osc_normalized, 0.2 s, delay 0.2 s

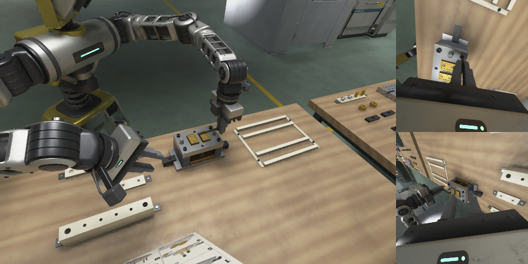R 499 -212 238, 30 64 -71, -29 -64 -71, 28. L 573 62 155, 0 0 -100, 81 -59 0, 5. Base. Camera 696 -438 627, -27 66 -70, 89 45 8

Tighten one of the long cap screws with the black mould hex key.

[0.000, 0.000, 0.000, 0.000, 0.000, 0.000, 0.50, 0.012, -0.002, 0.011, 0.002, 0.000, 0.471, 1.00, 0.000, 0.000, 0.000]
